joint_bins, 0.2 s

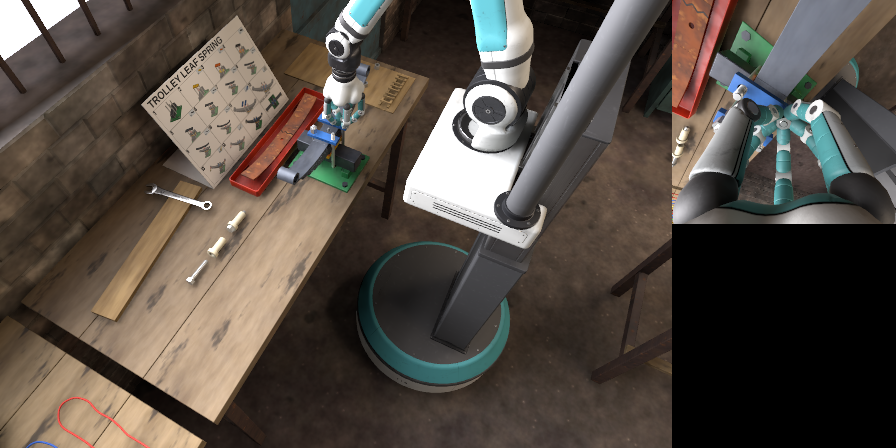R joints 4 16 135 0 29 -165, 423 -22 1021, 0 0 -100, -95 32 0, 13, tips 0 -14 145, 13 -4 145, 8 12 145, -9 12 145, -15 -5 145. Torso joints 812. Base. Camera 34 795 1923, 24 -47 -85, -89 -45 0

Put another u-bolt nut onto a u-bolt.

128 128 128 128 128 167 0 128 128 128 128 128 128 128 128 128 128 128 128 128 128 128 128 128 128 128
